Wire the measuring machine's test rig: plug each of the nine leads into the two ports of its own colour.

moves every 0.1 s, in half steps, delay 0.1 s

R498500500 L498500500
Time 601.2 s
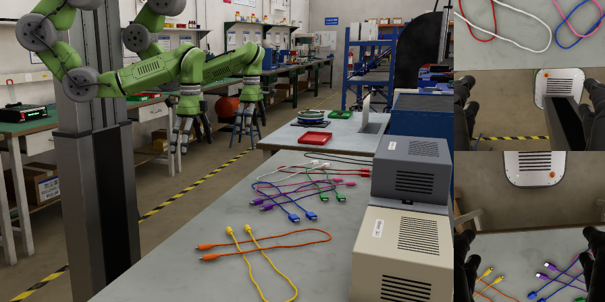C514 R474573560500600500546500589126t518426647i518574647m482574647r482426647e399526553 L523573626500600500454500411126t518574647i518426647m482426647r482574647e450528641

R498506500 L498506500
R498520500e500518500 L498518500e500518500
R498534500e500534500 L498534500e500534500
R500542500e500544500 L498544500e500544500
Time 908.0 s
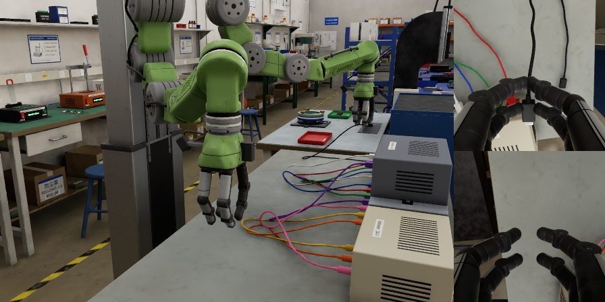C514 R500571425499600499541501591018t519483646i518517647m482517647r482483647e468531492 L629574644499600500559501581000t519502647i518493646m482486646r482513646e557521618

hold
hold
hold
hold
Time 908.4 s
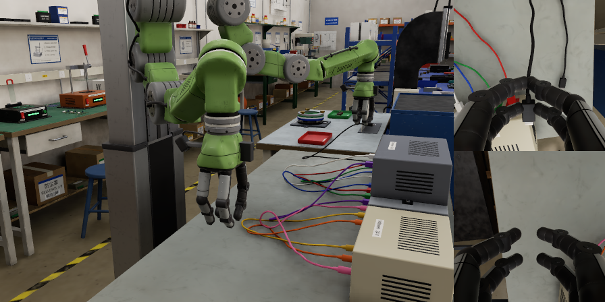C514 R498572424500600500541500591018t519483646i518517647m482517647r482483647e468531492 L628573643500600500559500580000t519502647i518493646m482486646r482513646e556521617

hold
hold
hold
hold
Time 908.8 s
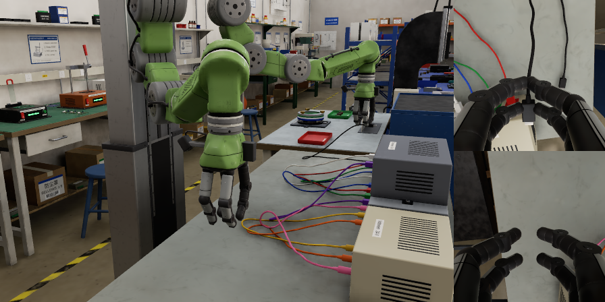C514 R500572424499600499541501591018t519483646i518517647m482517646r482483647e469531492 L629574643500600500559500580000t519502647i518493646m482486646r482513646e556521617

hold
hold
L488500475
L477500447500498500500
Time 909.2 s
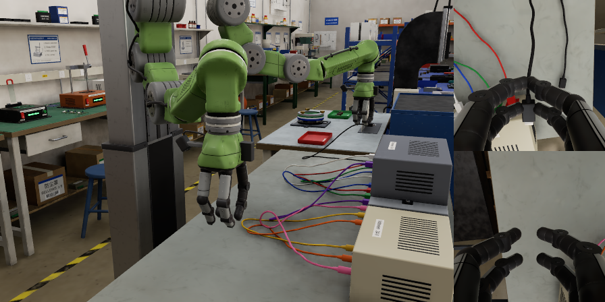C514 R499572424500600499541501591018t519483646i518517647m482517646r482483647e468531492 L628573643500600500559500581000t519502647i518493646m482486646r482513646e556521617

L464500419500496500500
L459496402
L454498393501496502500
L455498395
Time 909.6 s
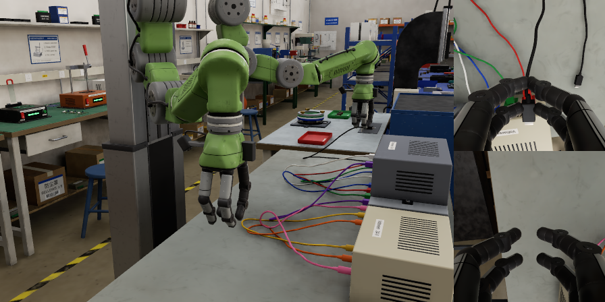C514 R499572424499600499541501591018t519483646i518517647m482517646r482483647e469531492 L623574629501600500558500582000t519502647i518493646m482486646r482513646e548525610

L456500397499496503500
L458500396498496501500
L456502397499496503500
L456500397499496503500
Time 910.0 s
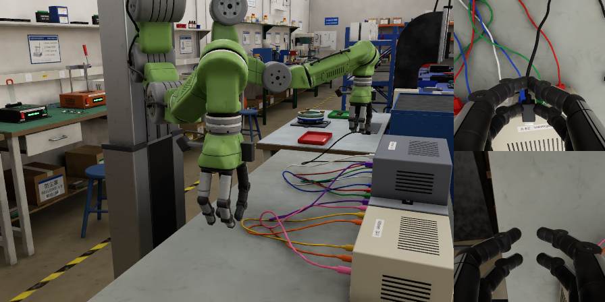C514 R499572424500600499541501591018t519483646i518517647m482517646r482483647e469531492 L614573607500600501555499583000t519502647i518493646m482486646r482513646e539527601

L456500397
L456500397498496501500
L455500395
L456500397499496503500e479498474
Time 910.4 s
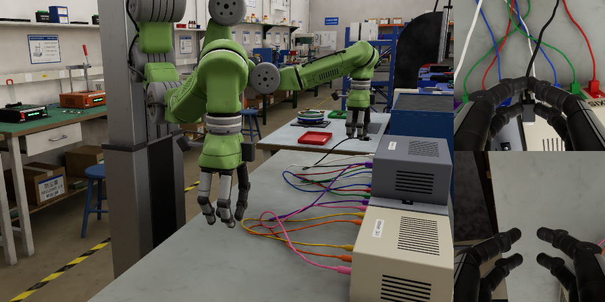C514 R499572424500600499541501591018t519483646i518517647m482517647r482483647e469531492 L605574586500600501553499585000t519502647i518493646m482486646r482513646e531527595

L454500398499496503500e482500475
L453500399499496503500
L449500400498496501500
L443500403498496501500
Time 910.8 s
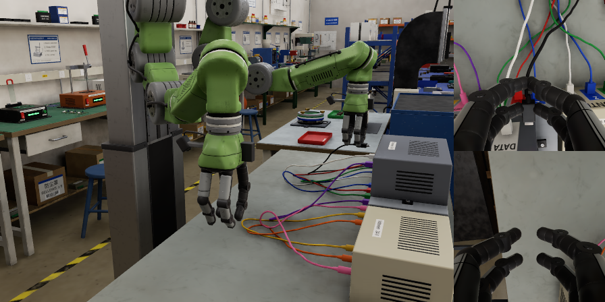C514 R499572424500600499541501591018t519483646i518517647m482517647r482483647e469531492 L597574564499600502551499586000t519502647i518493646m482486646r482513646e526526589

L440500405498496501500
L441500406499496503500
L441500406499496503500
L441500406498496501500
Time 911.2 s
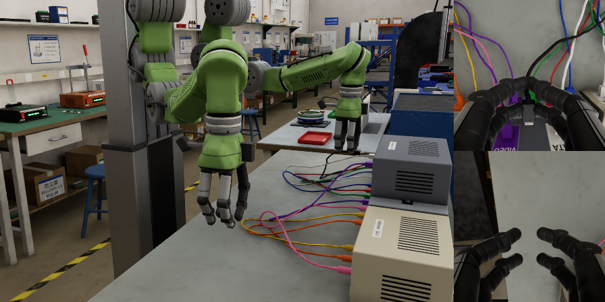C514 R499572424500600499541501591018t519483646i518517647m482517646r482483647e469531492 L585574544499600502548499588000t519502647i518493646m482486646r482513646e522525585

L443498407498496501500
L449500409498496501500
L480512423
L512526441
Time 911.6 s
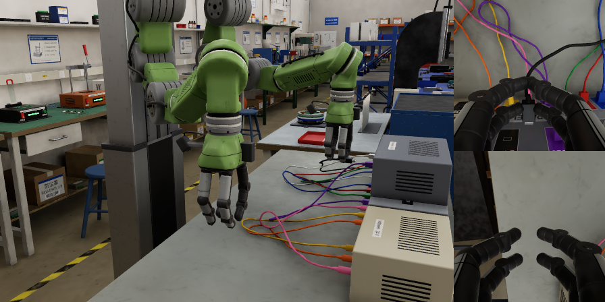C514 R499572424500600499541501591018t519483646i518517647m482517647r482483647e469531492 L574574525498600502546499589000t519502647i518493646m482486646r482513646e522522578

L533526462
L536516479
L525506493
hold
